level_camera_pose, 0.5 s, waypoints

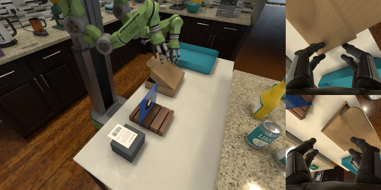R 119 388 729, 32 94 -13, -26 22 94, 89, tips 18 -53 147, 18 53 147, -18 53 147, -18 -53 147. L 228 499 892, 3 97 -25, -35 25 90, 43, tips 18 30 147, 18 -30 146, -18 -30 147, -18 30 146. Base. Camera 1443, 1 69 72, 100 -2 0
R530597432532594487474522594089t500500500i500500500m500500500r500500500 L557625473503597475465525590043t500500500i500500500m500500500r500500500 B500500500

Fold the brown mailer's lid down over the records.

R534596442533593483429536561104t500492500i500508500m500508500r500492500 L557625473504597475465525590042i500501501
